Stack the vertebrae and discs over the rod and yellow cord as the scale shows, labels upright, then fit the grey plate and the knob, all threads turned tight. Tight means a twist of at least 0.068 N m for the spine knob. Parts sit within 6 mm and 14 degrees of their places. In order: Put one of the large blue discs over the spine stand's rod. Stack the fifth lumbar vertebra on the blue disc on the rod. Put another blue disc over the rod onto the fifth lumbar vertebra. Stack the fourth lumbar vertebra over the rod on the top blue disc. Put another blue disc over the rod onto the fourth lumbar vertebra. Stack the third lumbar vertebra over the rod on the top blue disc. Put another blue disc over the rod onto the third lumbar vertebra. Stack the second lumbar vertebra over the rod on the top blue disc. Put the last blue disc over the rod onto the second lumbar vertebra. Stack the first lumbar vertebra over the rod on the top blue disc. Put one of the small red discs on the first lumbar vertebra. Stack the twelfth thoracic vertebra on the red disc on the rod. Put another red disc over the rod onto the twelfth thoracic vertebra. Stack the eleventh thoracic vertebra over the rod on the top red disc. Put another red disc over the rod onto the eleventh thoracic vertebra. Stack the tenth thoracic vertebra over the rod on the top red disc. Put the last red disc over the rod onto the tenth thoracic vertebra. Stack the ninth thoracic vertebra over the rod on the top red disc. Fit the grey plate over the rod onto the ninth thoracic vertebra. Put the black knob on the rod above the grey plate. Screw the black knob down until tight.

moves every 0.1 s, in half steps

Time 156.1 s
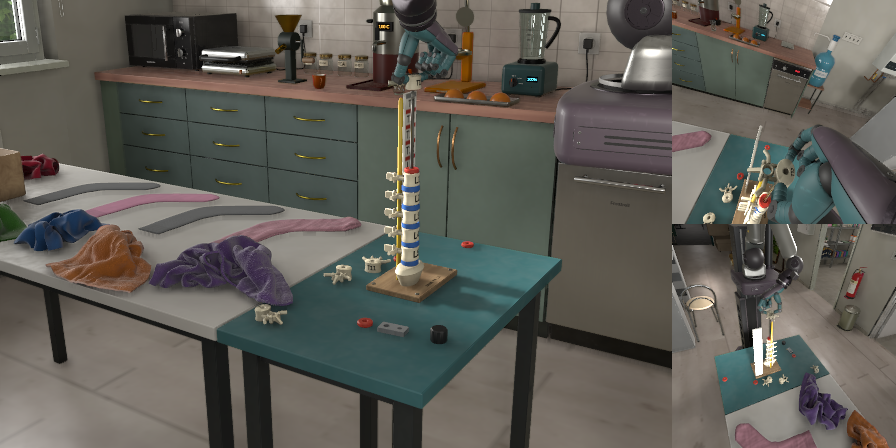C518 R532546573477594524573500569017t517525607i517568608m507545562r490543556l478541551e580431526

R503516500
R503518500
R503522500
R503526500
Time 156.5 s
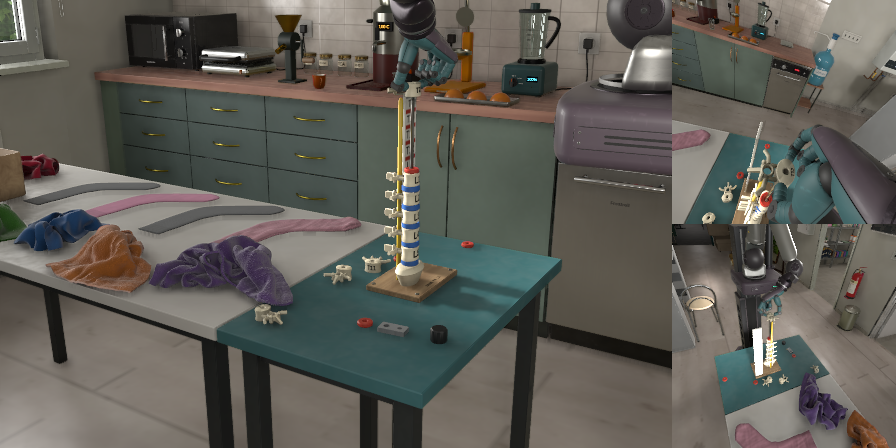C518 R532550573477594524573500569017t517525607i517568608m507545562r490543556l478541551e578432528

R504530499
R504534499
R503546500
R503564500
